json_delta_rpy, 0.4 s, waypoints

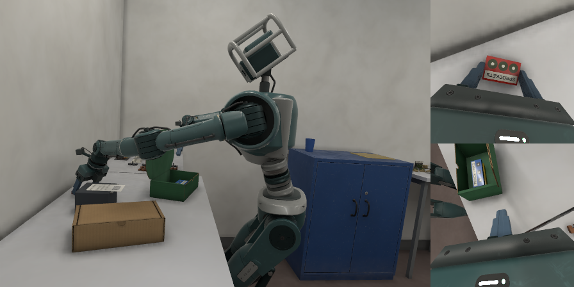R 458 -283 134, -3 64 -77, 100 5 0, 0. L 701 126 18, 49 -13 -86, -24 -97 1, 73. Base. Camera -38 1068 379, 22 -97 -12, -97 -23 8

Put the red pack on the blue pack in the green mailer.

{"right": {"rotation": {"roll": 0.0, "pitch": -0.1, "yaw": 0.0}}, "left": {"position": {"x": -6.6, "y": 5.4, "z": 59.4}, "rotation": {"roll": 0.0, "pitch": 0.0, "yaw": 0.5}, "grip": 0.63}, "base": {"forward": -0.2, "left": -0.1, "turn_left": 0.0}}
